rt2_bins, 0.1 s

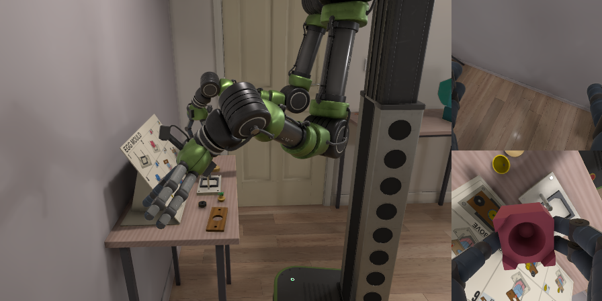R 548 -84 976, -2 4 -100, -91 41 3, 47, tips 0 -32 145, 12 32 146, -12 32 146. L 456 611 1085, 56 56 -61, 48 -82 -30, 126, tips 0 75 145, 12 -74 147, -12 -74 147. Camera 243 1057 1362, 16 -92 -35, -99 -16 -4

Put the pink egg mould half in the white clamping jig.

0 122 135 121 126 127 147 189 128 128 128 128 128 128 128 128 128 128 128 128 128 128 128 0 128 128 128 128 128 128 128 128 128
